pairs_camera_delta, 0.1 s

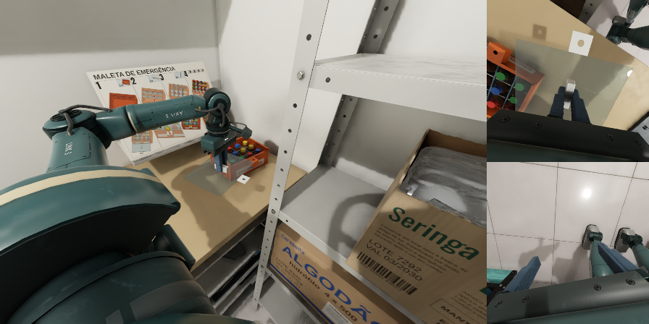R 114 915 164, 0 82 58, -89 -27 38, 110. L -71 14 584, -1 82 57, -53 49 -70, 13. Base. Head 46 35. Camera 1319, 0 -81 -58

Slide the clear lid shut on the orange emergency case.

R: position x=+0 y=+0 z=+0 | L: position x=+62 y=-16 z=+22 rotation rx=+0.5 ry=+6.8 rz=+4.2 grip=-13 | base forward=+0 left=+0 turn_left=+0.0 | head pan=-0.2 tilt=+0.0
